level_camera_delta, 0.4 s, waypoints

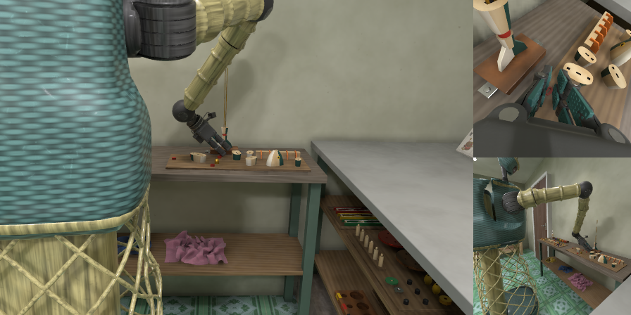R -41 423 1593, 65 70 30, 41 0 -91, 13. Base. Camera 463, 1 28 96, 100 -3 0

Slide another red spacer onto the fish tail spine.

R500482500500500500487 B500500500
